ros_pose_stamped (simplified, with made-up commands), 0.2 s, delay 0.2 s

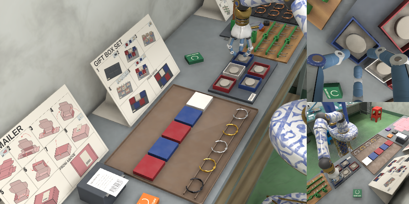R 515 -398 68, 0 -1 -100, -22 98 -1, 36, tips 0 -25 146, 24 14 146, -22 13 147. Base. Camera -44 1222 1172, 42 -65 -63, -86 -50 -6
pose: {position: {x: 0.5151, y: -0.3976, z: 0.0679}, orientation: {x: 0.111, y: -0.994, z: 0.006, w: 0.003}}
gripper: {position: 0.0360}
thumb: {thumb_x: 0.0000, thumb_y: -0.0253, thumb_z: 0.1463}
index: {index_x: 0.0241, index_y: 0.0138, index_z: 0.1462}
middle: {middle_x: -0.0215, middle_y: 0.0126, middle_z: 0.1467}
base: {forward: 0.0000, left: 0.0000, turn_left: 0.000}

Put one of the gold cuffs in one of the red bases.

pose: {position: {x: 0.5144, y: -0.3975, z: 0.0717}, orientation: {x: 0.111, y: -0.994, z: 0.005, w: 0.003}}
gripper: {position: 0.0481}
thumb: {thumb_x: 0.0000, thumb_y: -0.0354, thumb_z: 0.1503}
index: {index_x: 0.0306, index_y: 0.0180, index_z: 0.1501}
middle: {middle_x: -0.0299, middle_y: 0.0178, middle_z: 0.1497}
base: {forward: 0.0000, left: -0.0002, turn_left: 0.000}
